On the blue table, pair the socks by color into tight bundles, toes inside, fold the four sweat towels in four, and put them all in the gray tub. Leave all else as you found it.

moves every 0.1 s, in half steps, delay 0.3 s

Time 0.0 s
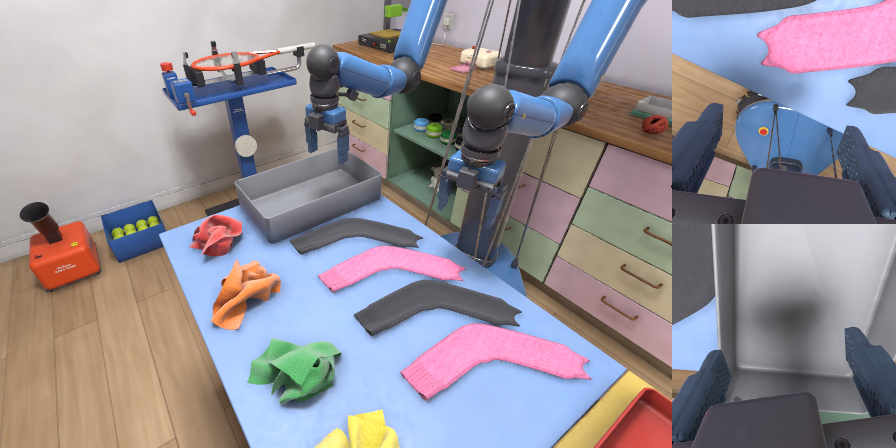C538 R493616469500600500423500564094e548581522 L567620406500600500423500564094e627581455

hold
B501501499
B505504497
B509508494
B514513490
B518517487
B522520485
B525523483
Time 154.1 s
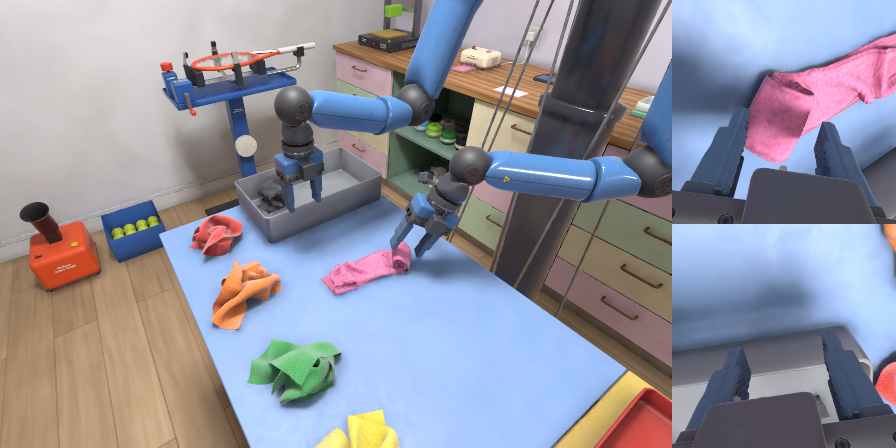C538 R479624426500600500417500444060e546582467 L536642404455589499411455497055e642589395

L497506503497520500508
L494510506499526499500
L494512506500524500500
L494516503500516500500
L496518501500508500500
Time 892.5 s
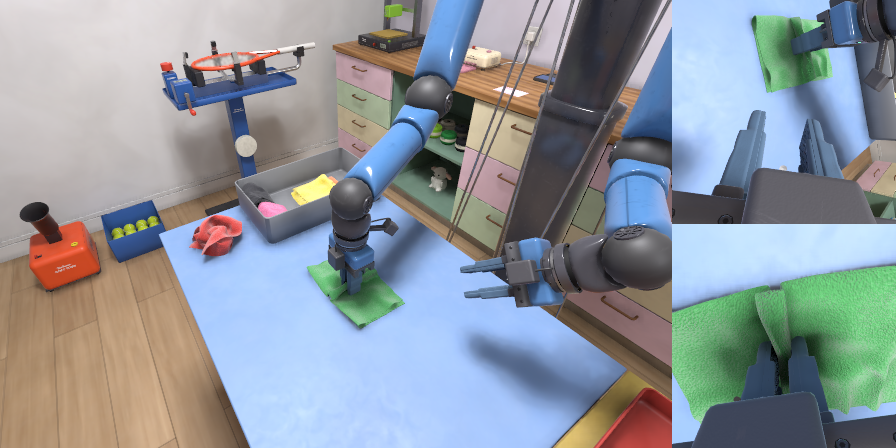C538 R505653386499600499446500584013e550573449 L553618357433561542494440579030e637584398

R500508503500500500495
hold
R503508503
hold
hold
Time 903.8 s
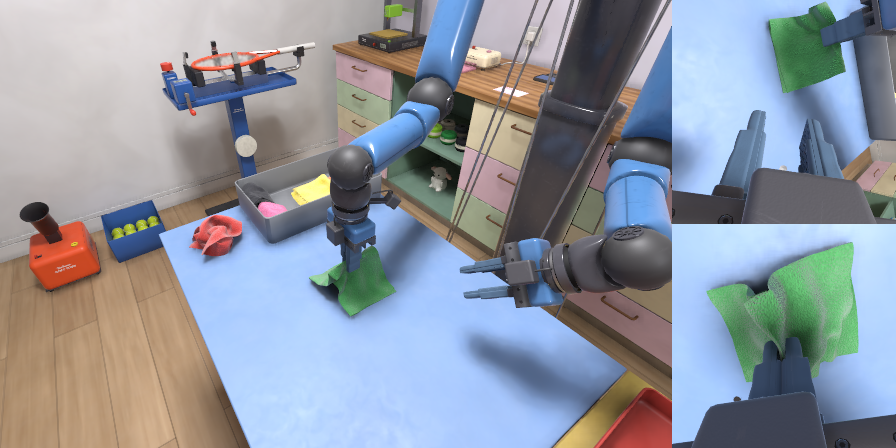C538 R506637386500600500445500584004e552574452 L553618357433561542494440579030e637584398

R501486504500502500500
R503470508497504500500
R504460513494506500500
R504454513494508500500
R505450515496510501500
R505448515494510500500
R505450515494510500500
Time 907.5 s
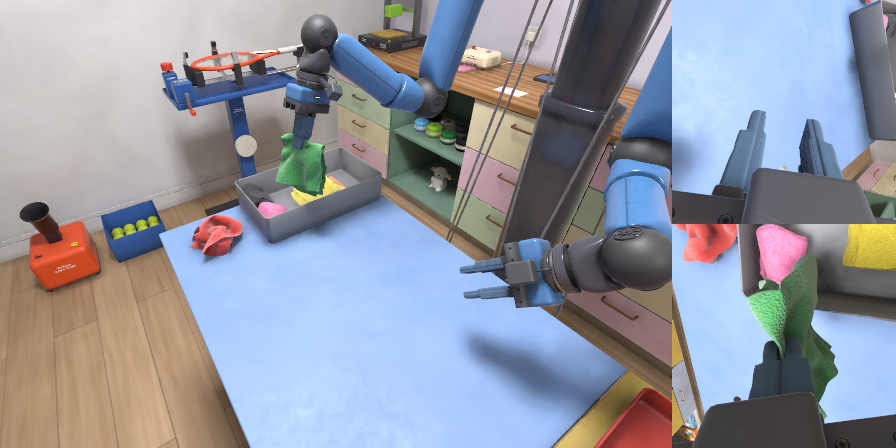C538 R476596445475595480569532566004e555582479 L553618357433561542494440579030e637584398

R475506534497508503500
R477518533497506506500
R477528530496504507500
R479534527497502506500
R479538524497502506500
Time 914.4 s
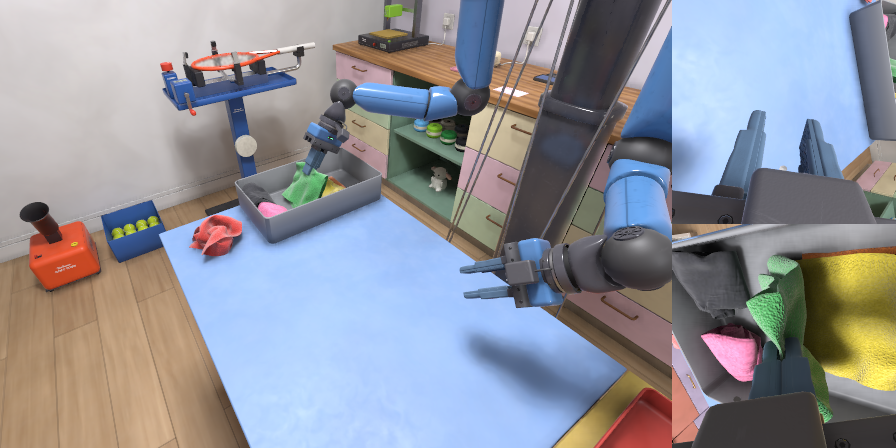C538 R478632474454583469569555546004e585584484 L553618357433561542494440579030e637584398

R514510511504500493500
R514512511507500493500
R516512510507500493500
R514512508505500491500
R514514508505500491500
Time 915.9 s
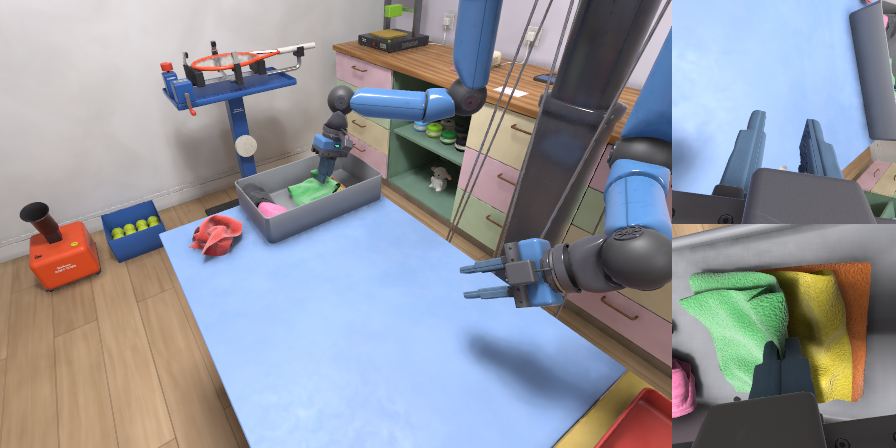C538 R488643481476596484580528554004e582584485 L553618357433561542494440579030e637584398

hold
hold
R501500501500500500503
R504500501501500499506
R504498501503500497500
R503498503503500497511
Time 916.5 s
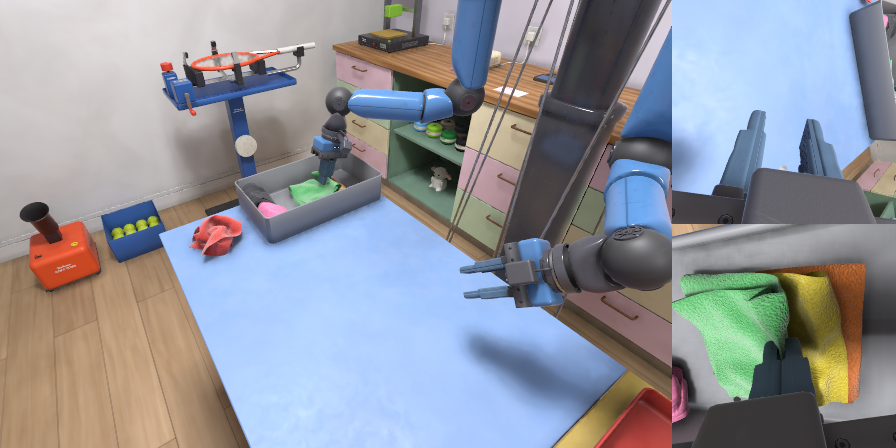C538 R489644481478596485580527554004e582584485 L553618357433561542494440579030e637584398

R503498503504500496500
R506498503503500494516
R506498503503500494500
R504498504504500496520
R507498504506500494500
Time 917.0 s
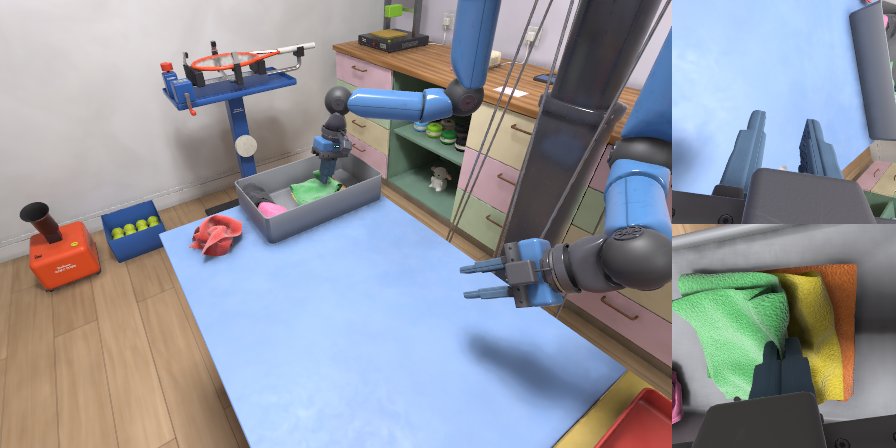C538 R490643482482598488581522554004e581584485 L553618357433561542494440579030e637584398

R507496504504500493508
R509492505505500491500
R511490508507500490500
R513486510508500489500
R514484508507500487504
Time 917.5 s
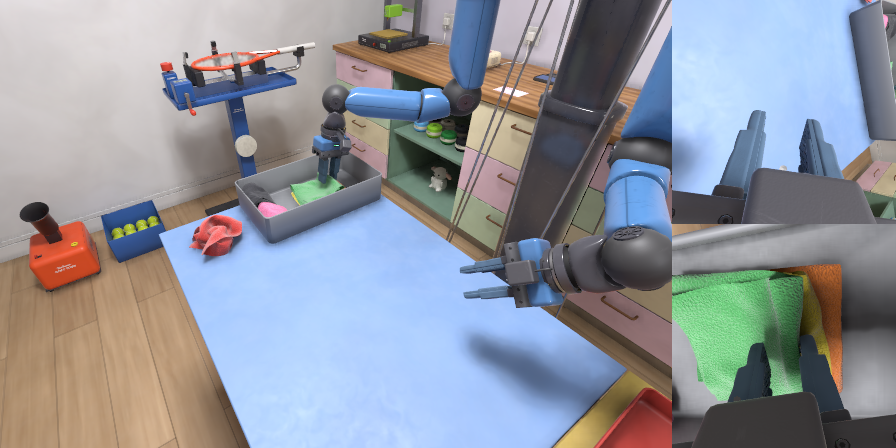C538 R492642483487599492582515555026e579584485 L553618357433561542494440579030e637584398

R513482507505500491500
R509482505503500494500
R503478503501500496500
R500474500
R499472499
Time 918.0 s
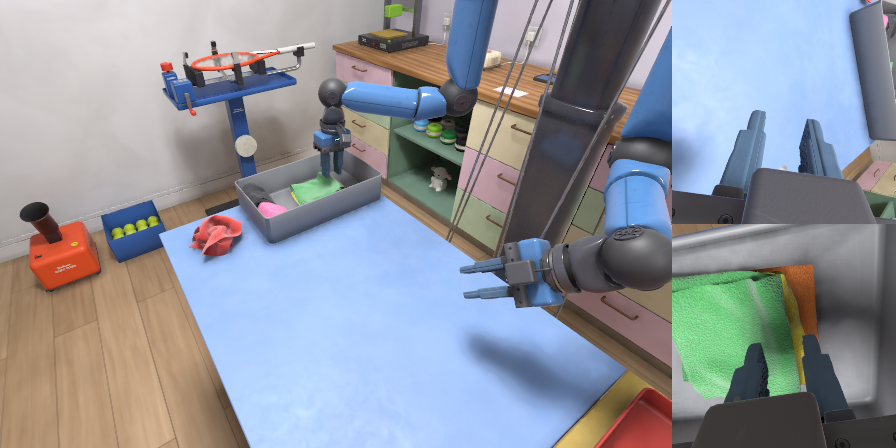C538 R495638485496600498583505556030e577584485 L553618357433561542494440579030e637584398

R499472499
R500472500
R500472500
R499472496500498500500
R497472489500494503500
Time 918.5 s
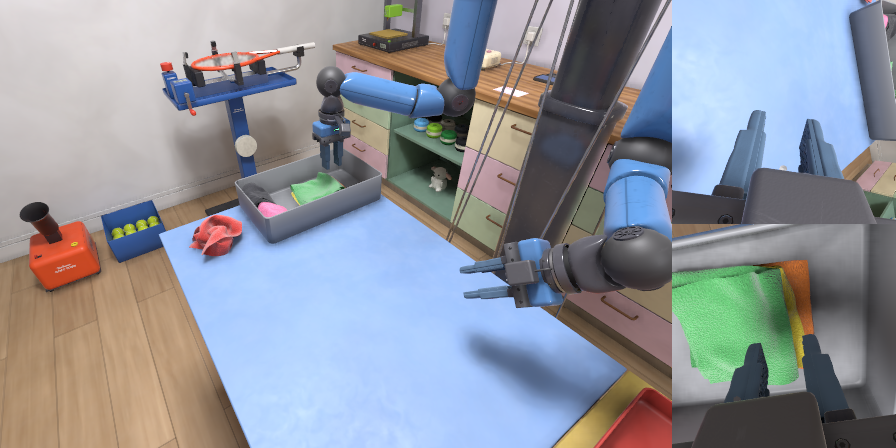C538 R495629485497600498583504556030e576584485 L553618357433561542494440579030e637584398

R498472482499488504500
R501472476499486504500
R501472470497484506500
R499472466496480507500
R498474465497480506500
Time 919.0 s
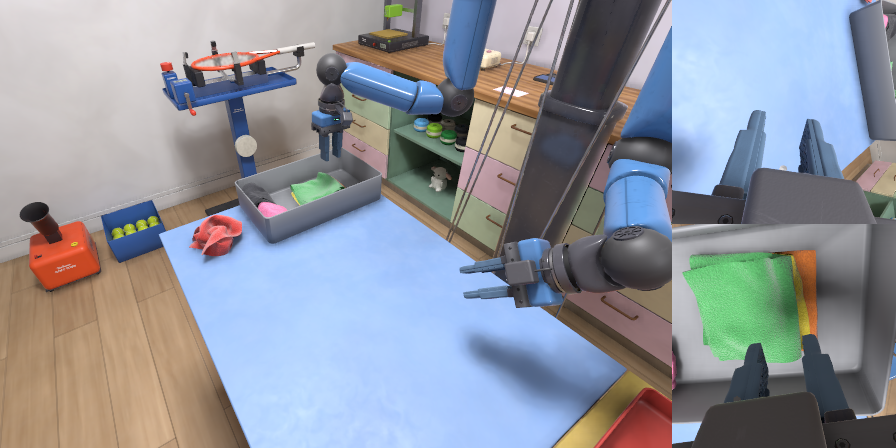C538 R494622481494600497578506562030e575584485 L553618357433561542494440579030e637584398

R498476465497480506500
R498476468496480507500
R499478472497482506500
R500482475499486504500
R498486482499490504500
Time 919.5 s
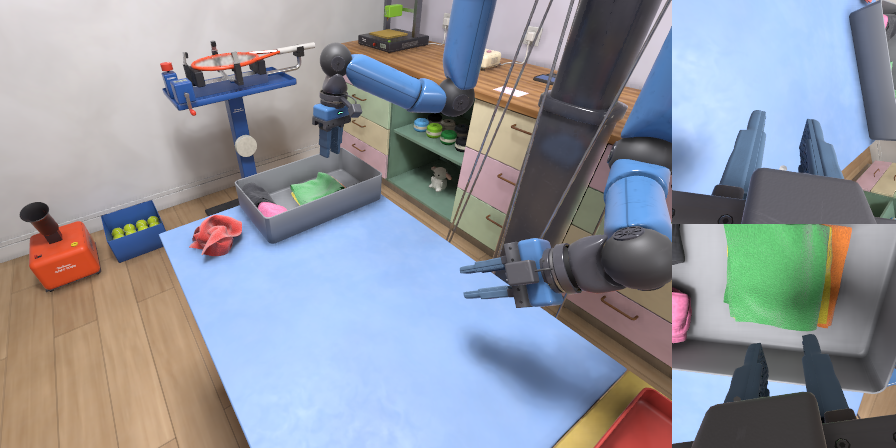C538 R494614471488599492563514576030e575584485 L553618357433561542494440579030e637584398

R498494490
R500498497499498501500
hold
hold
R491498495497506500500 L501496501499502501500
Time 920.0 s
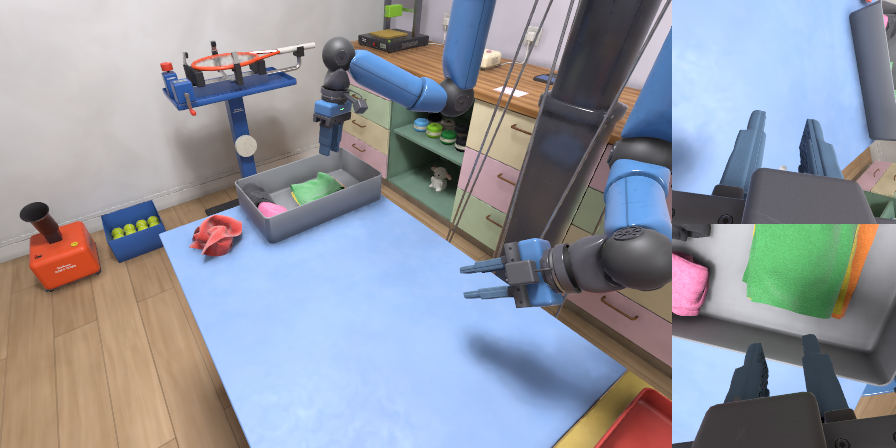C538 R494612467486599490557516580030e575584485 L553618357433561542494440579030e637584398

R481496488496514499500 L500492503496502504500
R477496483494518500500 L499492504494502506500
R476496482494520500503 L499490504494502506500
R474494481494522500500 L501488504494502506500
R470492479492524500504 L501488504495502509500
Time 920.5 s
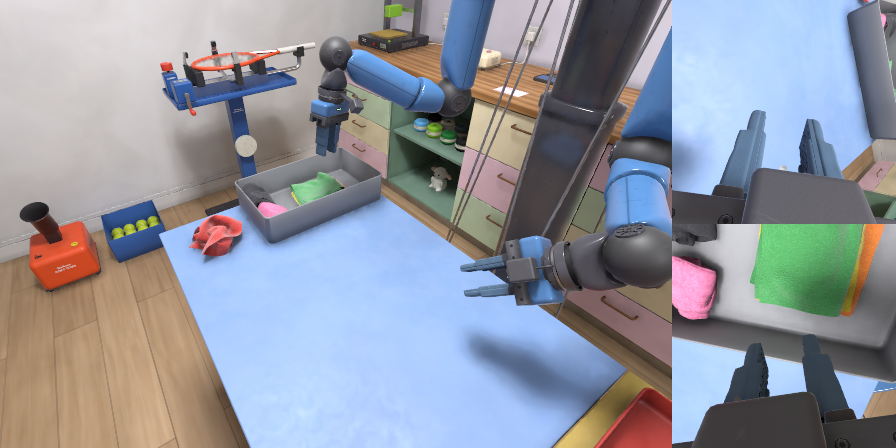C538 R490612465485598489566518573030e572584485 L553617357432561541497442581030e638584399

R468492478492526500500 L500488506495502509500
R466492475492526500505 L500486506493504507500
R464492474490526502500 L499486504492504509500
R463492475490528502506 L497486506492502509500
R463494475492530500500 L499486507493502510500
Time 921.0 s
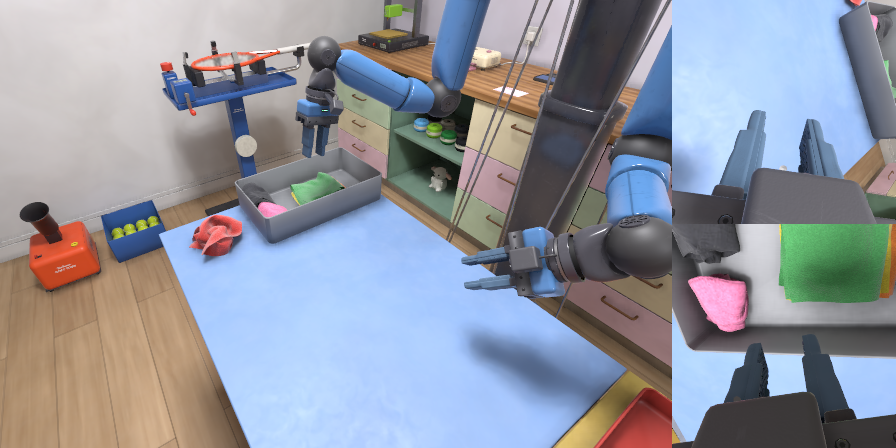C538 R482610459483597486580522556030e564583483 L553614359429558539503447584030e640584402

R461494474492530500500 L502486507493504510500
R463492472490530502500 L500484506492504509500
R463492472489530500500 L499486507492504509500
R461494474490528499503 L499486507493504510500
R461496474492528500500 L499486507493504510500
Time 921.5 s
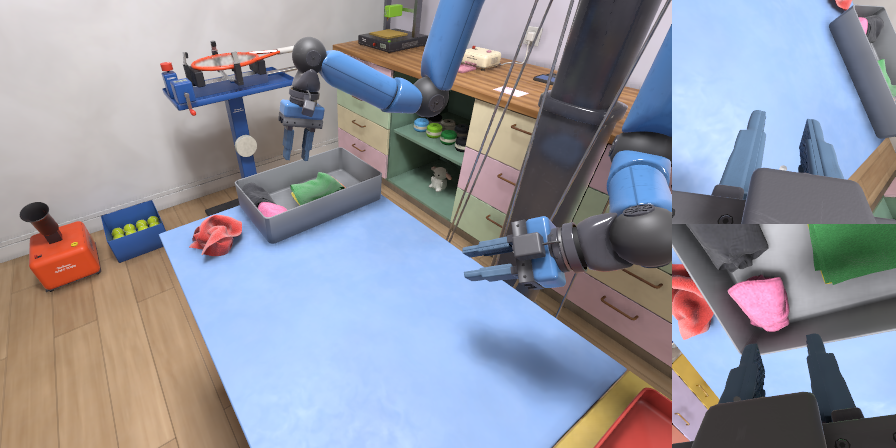C538 R471608452477596483592527529036e556582480 L553610360425555537510454588030e641584405

R461496474490528502500 L499488507492504509500
R461496474490528502500 L499488507492502509500
R464498474490526499500 L497488506492502509500
R464500474487524499503 L499490507490504510500
R461504474483524497500 L499490507490504510500
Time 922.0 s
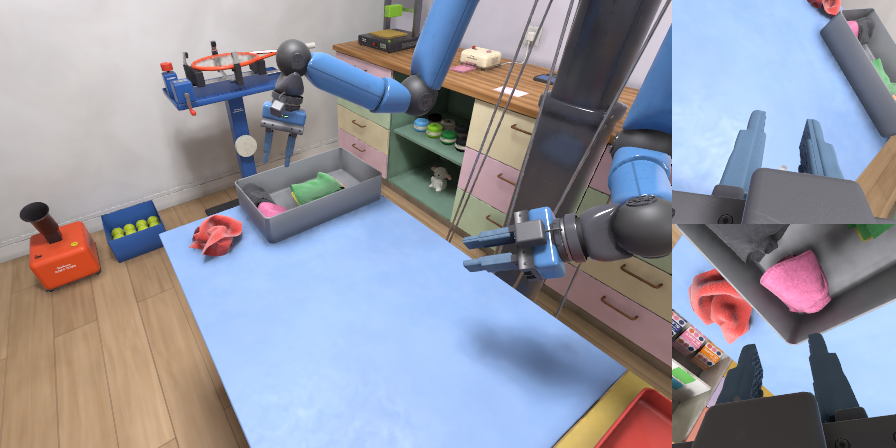C538 R461607444473594481596528500039e548580477 L552606362422551536517462591030e643583407

R460506472482524496500 L496488507489502509500
R457506470482526496500 L496488510487502510500
R457508470482526496500 L496490510489504512500
R456510468483524497500 L497490509489504512500
R456512468483524497504 L497490509487504510500
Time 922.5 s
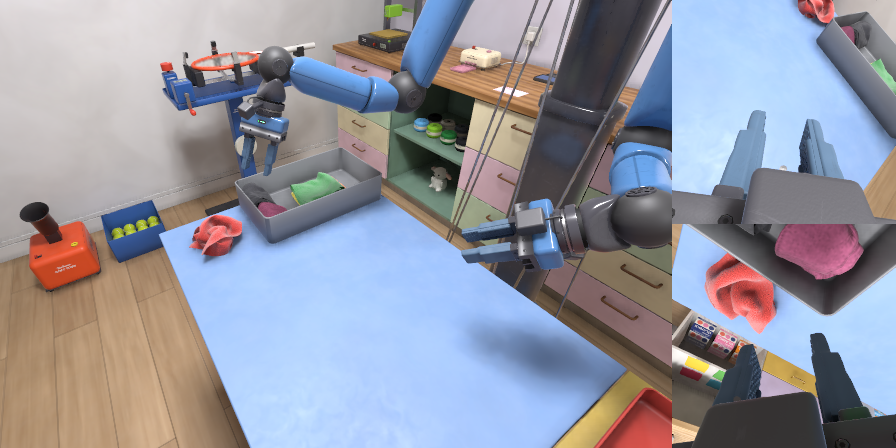C538 R449608436470592474594522472042e540576474 L552603364418547533522474594030e646582410

R457512470482526496500 L496490510487504510500
R458512471483524495505 L496490510487504510500
R460512472484522496500 L496490510489502512500
R463510475486522497500 L495492509490502510500
R467510477486520497500 L496492507490502507500
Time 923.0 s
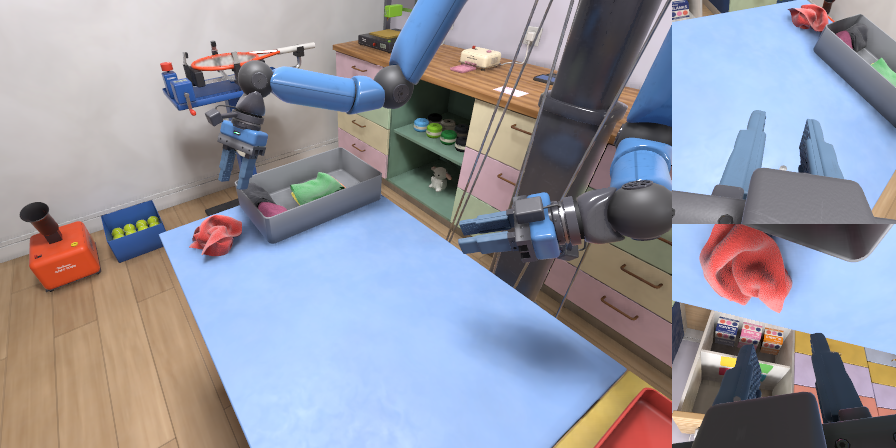C538 R437612427467588466585511448047e532572471 L550601367415542531528487595030e648582413

R470508479487518499503 L499492507490502507497
R476508482490514499500 L499494507493502507500
R480504486493512499500 L499494504494502506500
R487502493494508500500
hold
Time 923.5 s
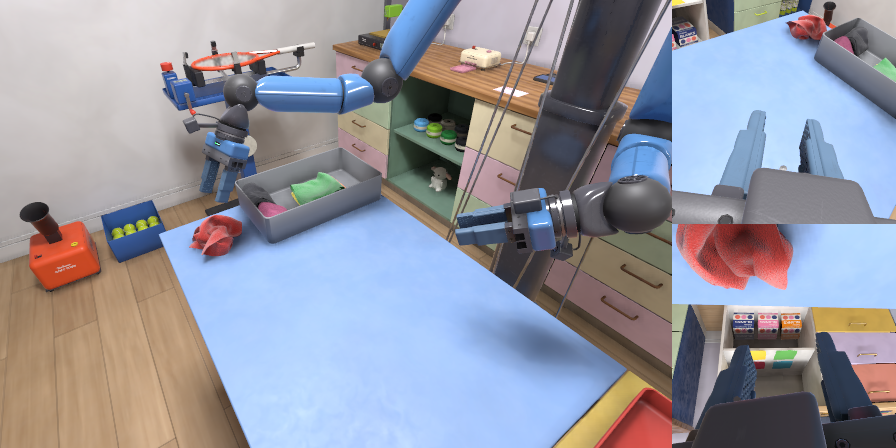C538 R427615421463584461573501432050e525567469 L549598369412538529531499595028e651581415

L500500500
hold
hold
hold
R501504499 L500504500
R501516499e500516500 L500516500e500516500
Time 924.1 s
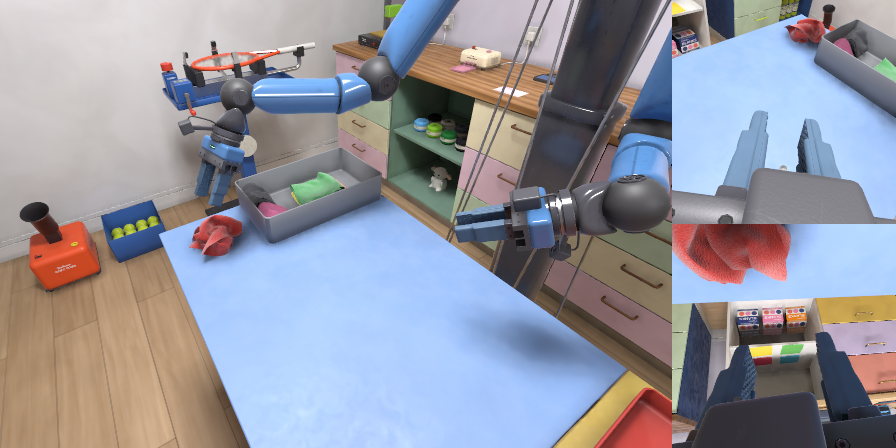C538 R426615420462584461572500430050e525567468 L549598369412538529531500595027e651581415

R500532500e499532499 L501532501e500534500
R500544500e500542500 L500546500e500542500
R499548501e500540500 L500550500e500542500
R500546500e500540500 L500544500e500540500
R500538500e500538500 L500538500e500540500
R501536501e500538500 L500538500e500540500
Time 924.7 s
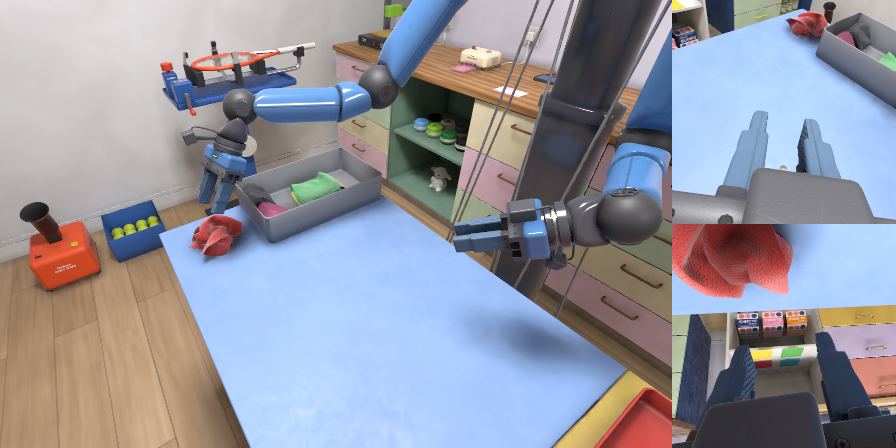C538 R426625420462584461572500430050e525575468 L549608369412537529531500595027e651589415

R501530501e500538500 L501532501e500540500
R500518500e499530499 L501516501e500532500
hold
hold
hold
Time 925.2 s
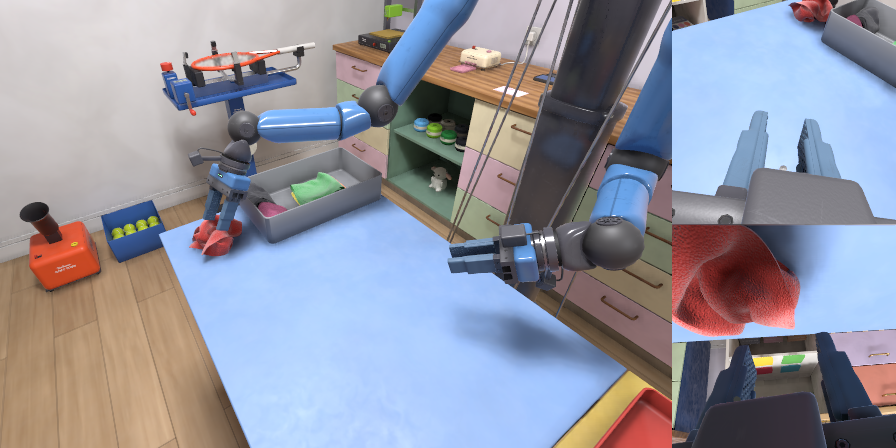C538 R426634420462584461572500430050e525585468 L549617369412538529531500595027e651599415

hold
R496508493
R490516487
R484520482501498499500
R483524481
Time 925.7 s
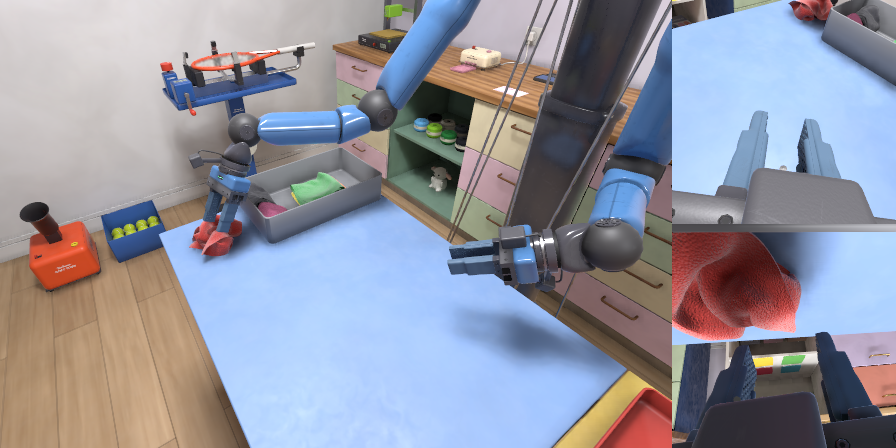C538 R426635419462584461572500430050e524585468 L549617369412537529531500595027e651600415

R484524482
R486526483500500500497
R487526485
R490528487
R491526492
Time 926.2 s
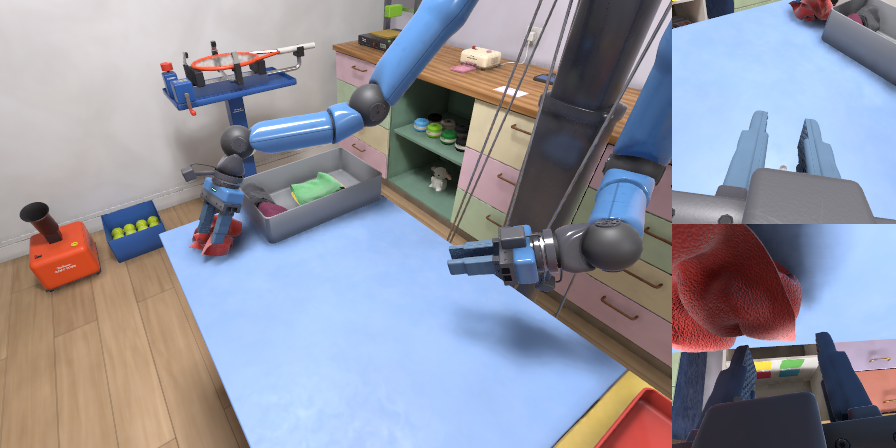C538 R422641415463584461572500431050e517579464 L549617369412538529531500595027e651600415

R493522493
R496512496
hold
hold
hold
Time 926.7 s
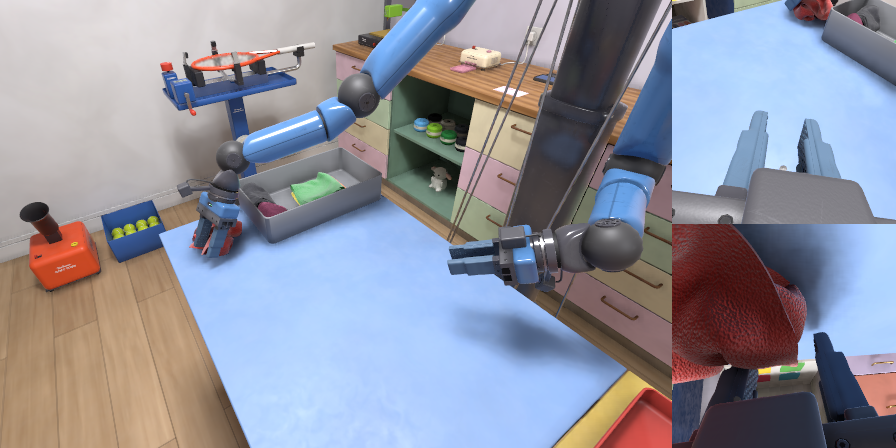C538 R419648412463584461572500431047e512573461 L549617369412538529531500595027e651600415

R500500500500500500483
hold
hold
hold
hold
hold
